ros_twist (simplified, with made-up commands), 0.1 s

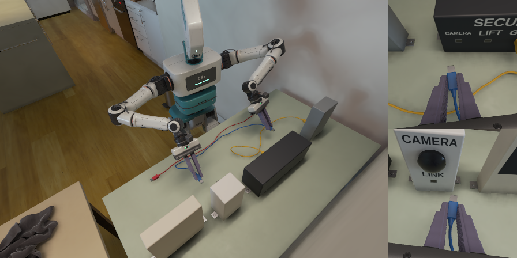R 601 -300 122, 67 0 -74, 1 -100 0, 16. L 527 208 95, 59 18 -79, 30 -95 0, 16. Base. Camera 1036 -492 964, -62 28 -74, 49 87 -8

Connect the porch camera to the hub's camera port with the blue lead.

right_twist: {linear: {x: 0.104, y: 0.119, z: -0.128}, angular: {x: -0.06, y: 0.01, z: 0.31}}
right_gripper: {position: 0.000}
left_twist: {linear: {x: 0.137, y: 0.010, z: -0.068}, angular: {x: 0.04, y: 0.01, z: -0.46}}
left_gripper: {position: 0.000}
cmd_vel: {linear: {x: 0.000, y: 0.000}, angular: {z: 0.00}}
